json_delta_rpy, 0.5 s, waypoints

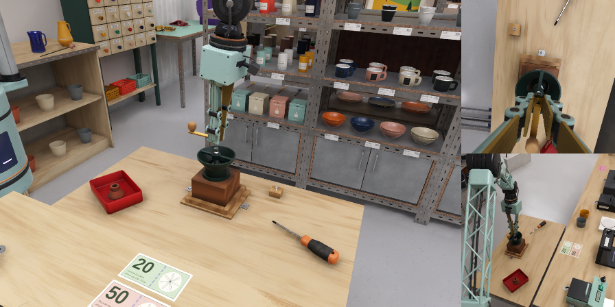R 774 259 1021, -12 -2 -99, 2 -100 2, 18. Base. Camera 1169 -457 1417, -38 78 -49, 89 45 2

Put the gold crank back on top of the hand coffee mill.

{"arm": {"position": {"x": 0.3, "y": -0.4, "z": -12.1}, "rotation": {"roll": 0.9, "pitch": -0.5, "yaw": -0.1}, "grip": 0.00}, "base": {"forward": 0.0, "left": -0.1, "turn_left": 0.0}}
